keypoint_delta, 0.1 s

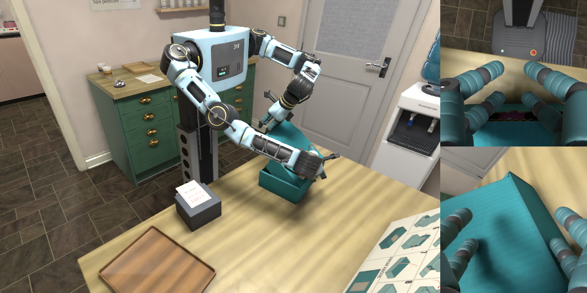R 341 552 720, 41 54 73, 31 68 -67, 80, tips 18 -48 131, 19 48 131, -19 48 131, -19 -48 131. L 181 470 852, -37 87 33, 66 0 75, 18, tips 19 18 131, 19 -17 131, -19 -17 131, -19 17 131. Base. Camera 663, -1 55 83, 100 1 0

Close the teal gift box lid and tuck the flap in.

R502499499498498501496501503t500500500i500500500m500500500r500500499 L489529512529516479523516472t500501500i500500500m500500500r500500500 B500500500
